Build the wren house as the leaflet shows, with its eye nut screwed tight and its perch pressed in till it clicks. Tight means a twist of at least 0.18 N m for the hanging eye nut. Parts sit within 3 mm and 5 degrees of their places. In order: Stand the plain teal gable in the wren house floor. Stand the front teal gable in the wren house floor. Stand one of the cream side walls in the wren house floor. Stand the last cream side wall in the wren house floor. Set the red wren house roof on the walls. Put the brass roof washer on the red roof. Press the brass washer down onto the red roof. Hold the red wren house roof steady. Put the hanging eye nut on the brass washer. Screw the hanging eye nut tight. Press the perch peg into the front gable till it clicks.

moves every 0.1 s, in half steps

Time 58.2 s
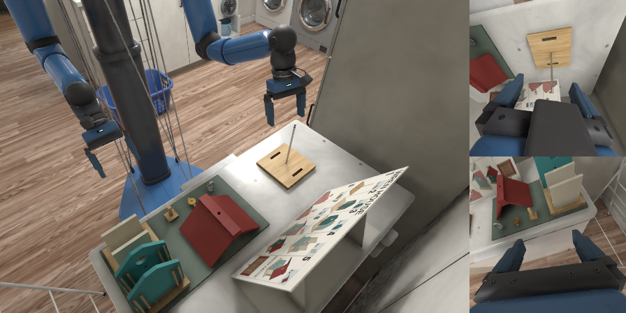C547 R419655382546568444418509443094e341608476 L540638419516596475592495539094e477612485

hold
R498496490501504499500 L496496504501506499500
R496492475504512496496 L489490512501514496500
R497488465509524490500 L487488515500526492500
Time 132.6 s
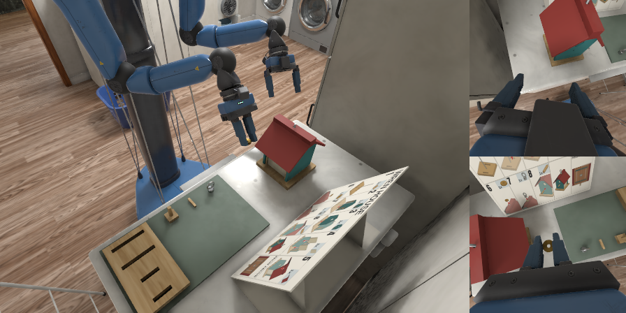C547 R514639397535579450419499442022e415615437 L546647466520576439405500469094e458616521

R607452555500474500500
R610458552502474499500
R609466550502478499500
R597486545500486500500
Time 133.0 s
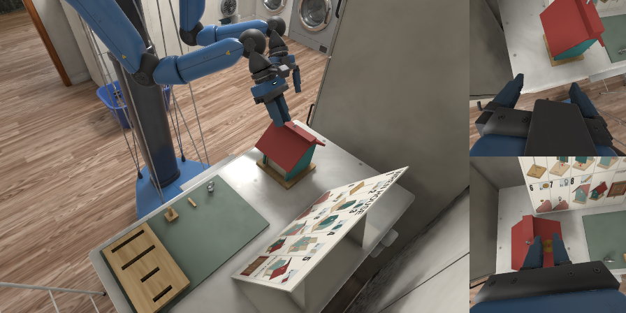C547 R539631408543579457430499429022e435608438 L546647466520576439405500469094e458616521

R581506537499492498500
R552520526
R524526515
R506520505502500499500
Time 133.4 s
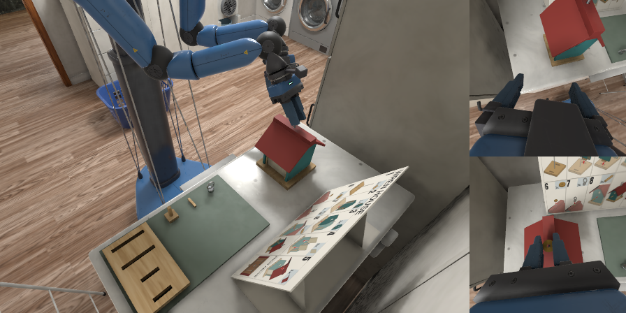C547 R549635413544579458432499427022e444603439 L546647466520576438405500469094e458616521

hold
hold
hold
hold
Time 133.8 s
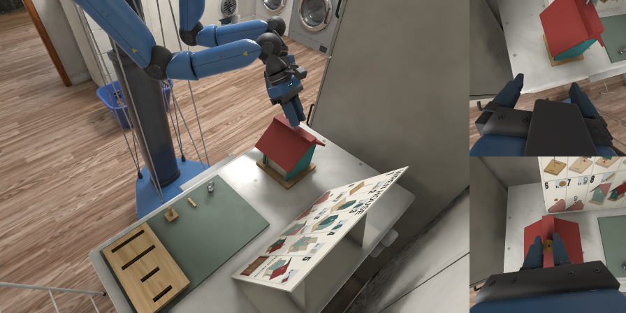C547 R549635413545579458432500427022e444603439 L546647466520576438405500469094e458616521

R500504500
R498506501
R498508501
R500508500
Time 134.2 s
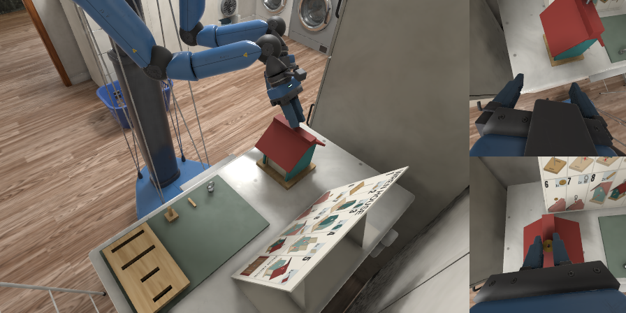C547 R549637413544579458432499427022e444603439 L546647466520576438405500469094e458616521

R500508500
R500508500
R500508500
R500506500
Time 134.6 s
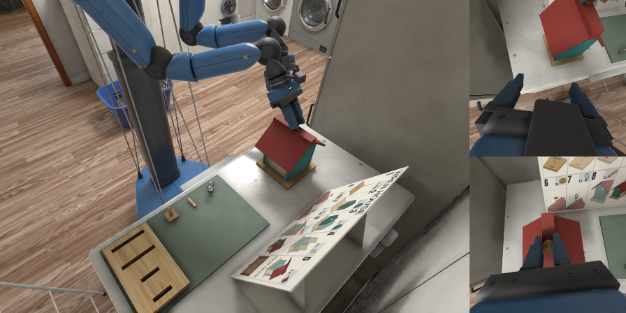C547 R549639413544579458432499427022e444603439 L546647466520576438405500469094e458616521

R498504501
hold
hold
R500502500500500500515
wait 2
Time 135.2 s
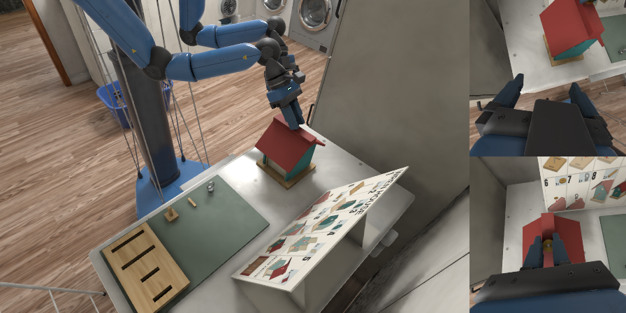C547 R549639413545579458432500427021e443604439 L546647466520576438405500469094e458616521

hold
hold
hold
R498496501 L499498496500500500494
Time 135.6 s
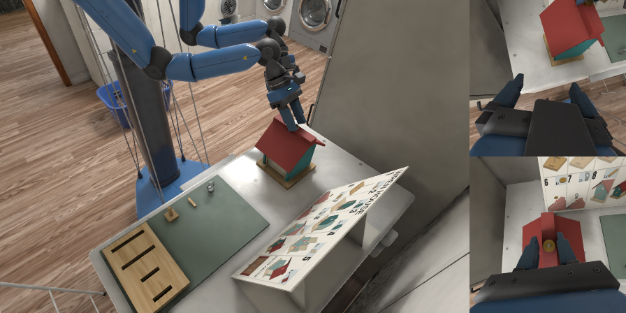C547 R549639413545579458432500427036e443604439 L546647466520576438405500469094e458616521

R490482507 L497490480497504500500
R479468516 L493482458490510497465
R455460517503504500500 L485470431479520496500
R434460510509510498500 L481458409467532493460
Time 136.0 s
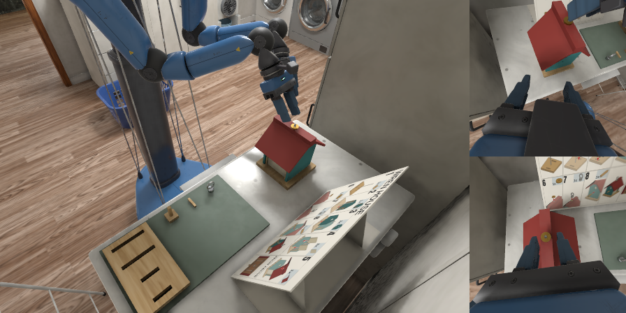C547 R541632416544579458430501428036e440606440 L544642454514568428402499481062e460616521

R427490490520524497500 L480450395460542493460
R429524469533540497500 L475450388456544498460
R434538460538548497500 L478462391458540501460
R438538462536550498500 L481478406467532503500
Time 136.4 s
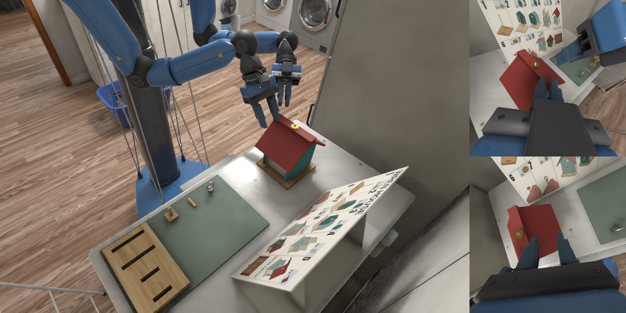C547 R526636410536587467413518455036e431610438 L539633430489543410401500512004e472617517

R439536463534550499500 L488500438481520502500
R438534464531550501500 L494518472493508500500
R435534467530552503500 L496516491
R436532468528554504500
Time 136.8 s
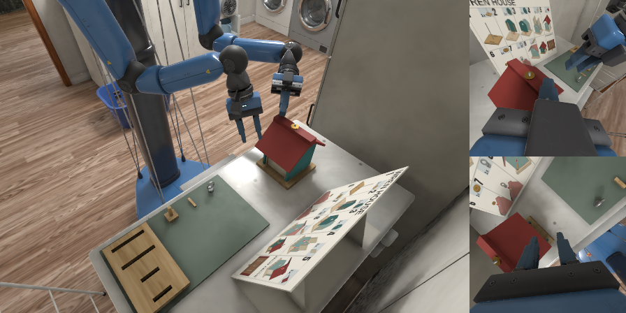C547 R512644402524594477403524498036e424612434 L538636424483538409402500518000e477617515

R439532466528554507500
R441534465526554508497
R439534463523554507497
R438534464523554510500
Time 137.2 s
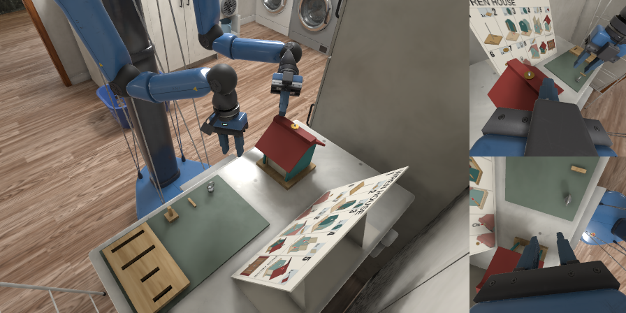C547 R498652394511599489411515542036e420613431 L538636424483538409402500518000e477617515

R437536467521554511497
R439540469517552512500
R443550468511542512500
R451558469507528510500
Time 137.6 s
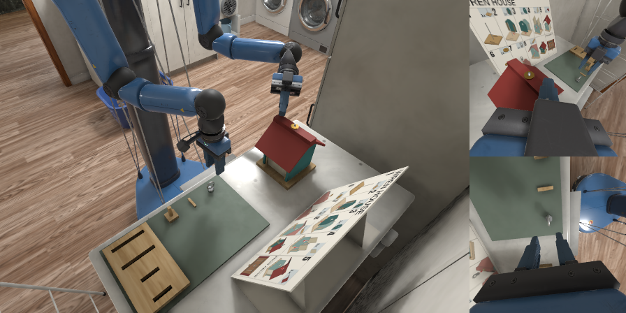C547 R485662387501600499431501572033e417614428 L537635424483538409402500518000e477617515

R471552482504514505500
R487538492
R496518498
hold
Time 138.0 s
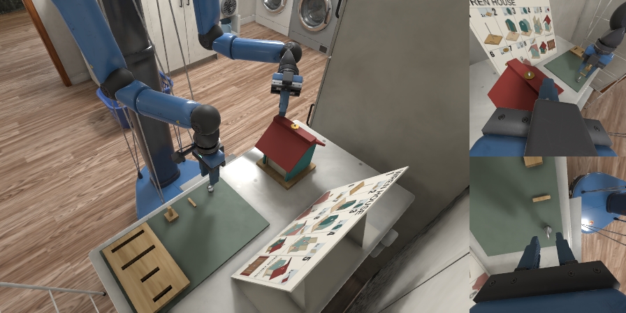C547 R482669385500600500434500575033e415614428 L538636424483538409402500518000e477617515

hold
hold
R500514500 L500504500
R500530500500502500500 L500508500
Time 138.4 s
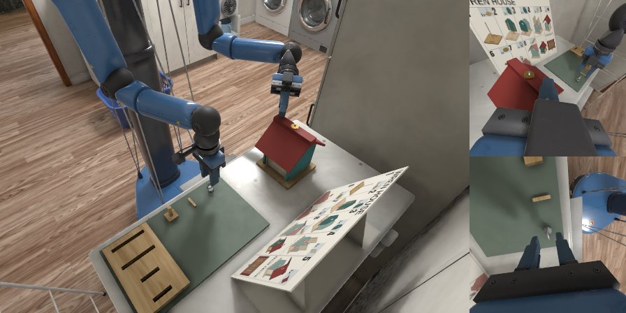C547 R482671385500600500434500575033e415614428 L537636424483538409402500518000e477617515

R500536503 L500510500
R500538503500502500500 L500510500
R500536500 L500510500
R500526500499500498467 L501510502
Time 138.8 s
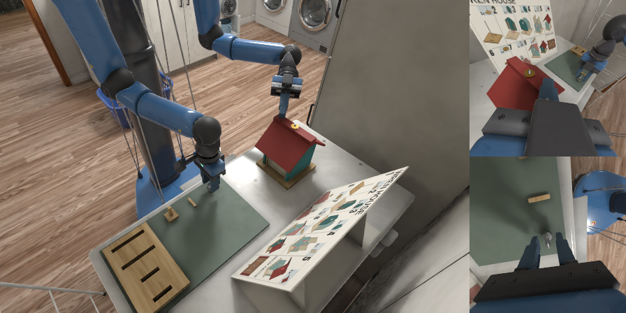C547 R482679386499600500435500576033e415614428 L538638424484537409402500518000e477617515

R500512500 L500514503500500500500
R500504500 L498518501
hold
hold
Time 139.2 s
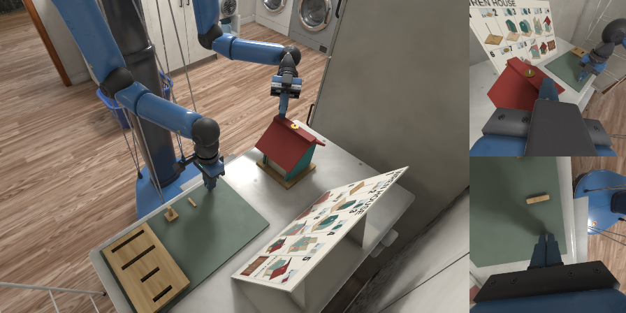C547 R482680386500600500435500576006e415614428 L538638424484536408402501518000e477617515

hold
hold
hold
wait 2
R503500498
